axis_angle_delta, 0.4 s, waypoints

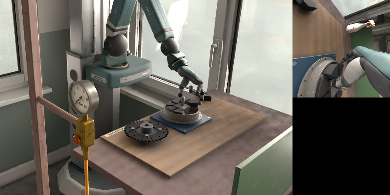R 547 -45 86, 26 -45 -86, 86 51 -1, 40, tips 14 9 125, 15 85 125, 6 43 65. Base. Camera 1346 -1220 705, -61 69 -40, 74 68 4

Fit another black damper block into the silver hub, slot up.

position: -0.1 0.0 1.7; rotation: 0.73 0.05 -0.68 1.1; gripper: 3.6; thumb: 0.1 0.4 0.0; index: 0.0 -0.9 0.0; middle: 0.0 0.0 0.9
base: 0.0 0.0 0.0
